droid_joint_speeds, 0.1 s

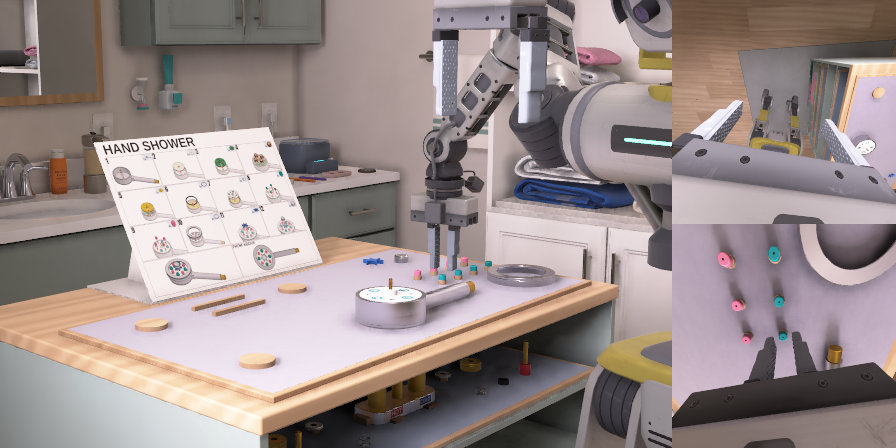R joints 46 142 -116 100 -47 38 -96, -75 -605 49, 0 0 -100, -40 92 0, 24. L joints 138 16 -107 80 135 -97 61, 401 44 377, 0 0 -100, 0 -100 0, 110. Torso joints 471. Base. Camera 1066 803 442, -54 -83 -18, -84 54 0

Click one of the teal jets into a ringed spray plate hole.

[0.05, -0.09, -0.08, -0.03, -0.02, -0.08, 0.02, 0.79, 0.00, 0.01, 0.00, 0.00, 0.00, 0.00, 0.00, 0.00, 0.000, 0.000, 0.000, 0.00]
